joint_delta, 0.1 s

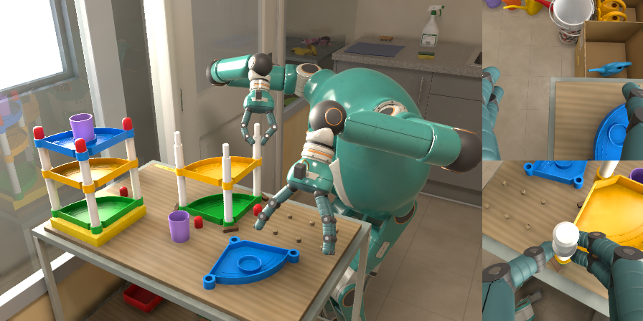R joints 107 49 -51 125 83 -77 126, 402 63 218, 28 55 -79, 91 -41 4, 13, tips 0 -15 144, 12 15 146, -12 15 146. L joints 77 102 -36 96 -103 86 -37, 538 539 240, 46 33 -82, 57 -82 0, 126, tips 0 75 145, 12 -74 147, -12 -74 147. Torso joints 426. Base. Camera 891 1166 759, -33 -83 -45, -93 38 -2

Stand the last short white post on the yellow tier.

R500499499499500499500498t500499500i500500500m500500500 B500500500
